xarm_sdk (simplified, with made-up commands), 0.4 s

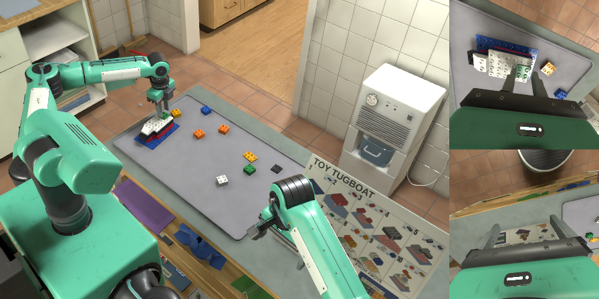R 405 -276 255, 0 0 -100, 0 100 0, 110. L 623 481 83, 0 0 -100, 97 25 0, 34. Base. Camera -74 -566 1158, 49 50 -72, 72 -69 1
right.set_servo_cartesian([405.1, -276.2, 255.0, -179.9, -0.1, 180.0])
right.set_gripper_position(850)
left.set_servo_cartesian([623.2, 481.5, 83.4, -179.9, 0.0, 104.4])
left.set_gripper_position(260)
base.move(0.0, 0.0, 0.0)

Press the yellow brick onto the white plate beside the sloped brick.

right.set_servo_cartesian([405.2, -276.3, 254.9, -180.0, -0.1, 180.0])
left.set_servo_cartesian([641.2, 485.7, 91.9, -179.8, 0.1, 120.0])
left.set_gripper_position(329)
base.move(-0.2, 0.0, 0.0)
